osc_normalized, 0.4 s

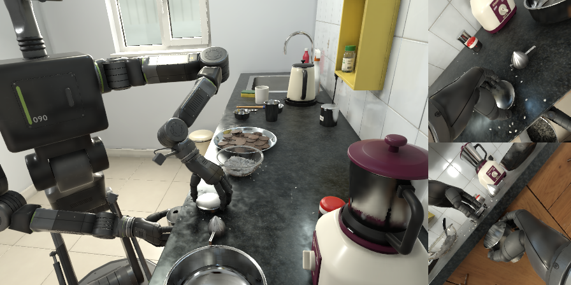R 361 223 854, 3 100 -9, 100 -3 0, 68, tips 15 6 125, 21 88 125, 4 89 125, -12 90 121, -28 89 109. L 432 288 927, 1 -1 -100, -85 -52 0, 72, tips 15 -2 124, 22 -89 125, 4 -89 125, -13 -82 121, -28 -84 109. Camera 980 -40 1410, -76 50 -42, 57 82 -6

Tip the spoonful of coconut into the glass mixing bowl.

[0.000, 0.000, 0.000, 0.000, 0.000, 0.000, -0.10, 0.000, 0.000, 0.000, 0.000, 0.000, 0.000, 0.000, 0.000, 0.000, 0.000, 0.000, 0.000, 0.000, 0.000, 0.000, 0.050, 0.161, 0.036, -0.006, -0.007, -0.119, -0.19, 0.000, 0.000, 0.000, 0.000, 0.000, 0.000, 0.000, 0.000, 0.000, 0.000, 0.000, 0.000, 0.000, 0.000, 0.000]
